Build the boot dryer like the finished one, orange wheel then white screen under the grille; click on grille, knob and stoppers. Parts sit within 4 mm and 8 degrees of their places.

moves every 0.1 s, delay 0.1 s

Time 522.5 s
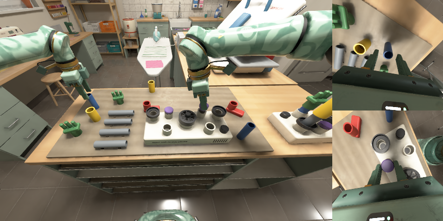C546 R537579332533594492478500403035e581515302 L406585356500600500471500596050e388528286

R500508499e501509503 L500513499500500500473
R500508499 L500506499
R500509499
R500510499 L500501500
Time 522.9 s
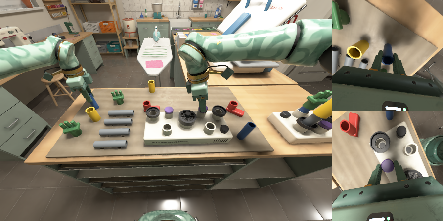C546 R537582332533594492478500403035e582517303 L407590356500600500471500596027e388529286

R500509499
R500512499 L500501500500500499495
R500514499
R500515499
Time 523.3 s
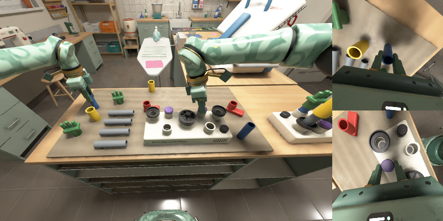C546 R537583333534594493477501403035e581518304 L406590357501600500471500596027e388530287

hold
hold
hold
R500508499
R500503498
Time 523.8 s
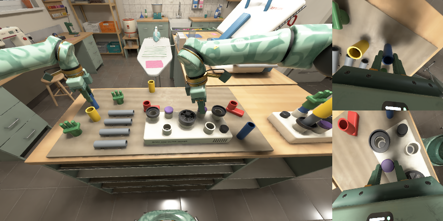C546 R537584333534594493477501403035e581518304 L406590357501600500471500596027e388530287

R500500498
R500498498
hold
R500497499
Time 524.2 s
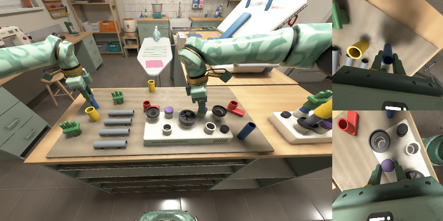C546 R537584332533594493478501403035e582518303 L407589356501600500471500596027e388529286

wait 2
R500497498499500500512 L500491499
L501480499
L507466496
L514459493
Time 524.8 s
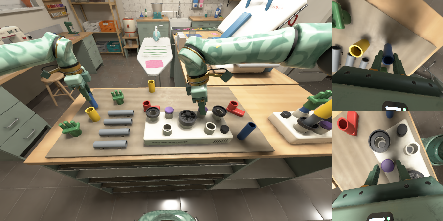C546 R537583332533594493478500403047e582517303 L407584356501600500471500596027e388526286

L526458488
R500499500 L538462482
R501491499 L547469476
R504483498500499500503 L552477474
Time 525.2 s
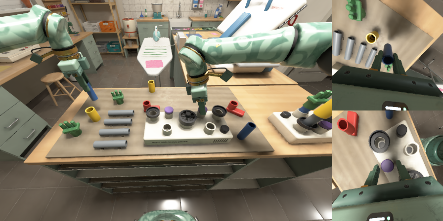C546 R537583332533594492478500403047e582516303 L419568350501600500471500596027e389517284

R515482492500497501500 L554486473
R529486485500495502500 L556490472
R543493479500493503500 L557494472500499500500
R550499476501491503500 L558497472
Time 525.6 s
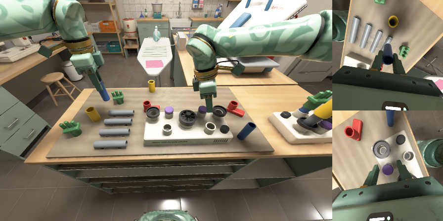C546 R545576328532595494483500402050e594513296 L441562339500600500471500596027e394514286

R552504474500490503500 L557499472
R550506475500490503500 L556500472
R546506477500491502500 L556501472
R540506480500493502500 L557501472
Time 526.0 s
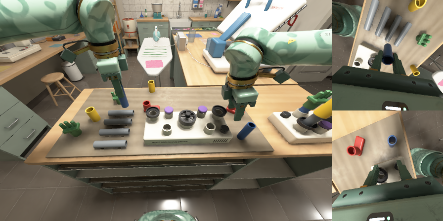C546 R566578318528596499497500400050e615515280 L465562328499600500470500596027e404513292

R530505484500495501500 L556502472
R521504489500497500500 L555503472
R511502494 L549504475
R504500498 L543505478e535505511
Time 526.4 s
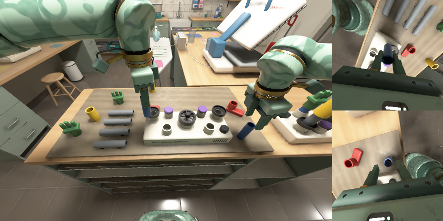C546 R577580312526597501503500400050e623519271 L487563316499600500470500595027e420513298

L533507484e529508509
R500500500500500500500 L522507489
L511505494
hold
